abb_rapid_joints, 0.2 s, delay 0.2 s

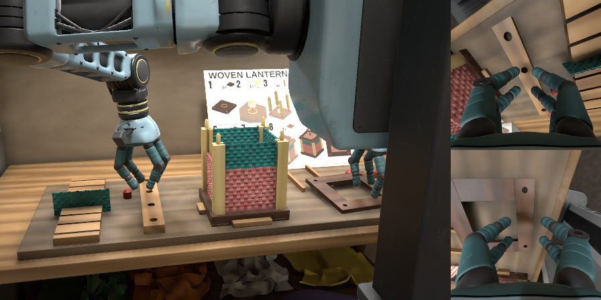R joints 102 34 -129 123 -101 58 79, 350 -113 69, 2 0 -100, -98 -19 -2, 46, tips 19 -31 131, 19 31 131, -19 31 131, -19 -31 131. L joints 70 86 -89 114 86 -70 -83, 384 367 93, 1 -11 -99, 35 93 -10, 18, tips 18 17 131, 19 -17 131, -19 -17 131, -19 17 131. Torso joints 732. Base. Camera -502 333 414, 95 -14 -28, -15 -99 0
T_ROB_R: MoveAbsJ [102.5,33.6,-128.6,123.3,-100.7,57.8,78.8], vmax, fine, tool0;
T_ROB_R: g_MoveTo 45.5;
T_ROB_R: Set_thumb [18.6,-30.6,130.9];
T_ROB_R: Set_index [18.6,31.1,131.0];
T_ROB_R: Set_middle [-18.6,31.1,131.0];
T_ROB_R: Set_ring [-18.6,-31.1,131.0];
T_ROB_L: MoveAbsJ [70.1,86.1,-89.2,114.2,86.0,-69.9,-82.6], vmax, fine, tool0;
T_ROB_L: g_MoveTo 17.7;
T_ROB_L: Set_thumb [18.3,16.7,130.7];
T_ROB_L: Set_index [18.6,-17.2,131.2];
T_ROB_L: Set_middle [-18.6,-16.8,131.1];
T_ROB_L: Set_ring [-18.6,16.9,131.2];
Set_torso [731.9];
Set_base [0.0,0.0,0.0];

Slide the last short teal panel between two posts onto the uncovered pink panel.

T_ROB_R: Set_thumb [18.6,-31.2,130.9];
T_ROB_R: Set_index [18.6,31.4,131.1];
T_ROB_R: Set_middle [-18.6,31.5,131.1];
T_ROB_R: Set_ring [-18.6,-31.5,131.1];
T_ROB_L: MoveAbsJ [69.7,88.5,-85.8,107.9,87.4,-73.4,-41.4], vmax, fine, tool0;
T_ROB_L: g_MoveTo 17.5;
T_ROB_L: Set_thumb [18.2,16.2,130.7];
T_ROB_L: Set_index [18.6,-17.3,131.2];
T_ROB_L: Set_middle [-18.6,-16.6,130.7];
T_ROB_L: Set_ring [-18.6,17.0,131.1];
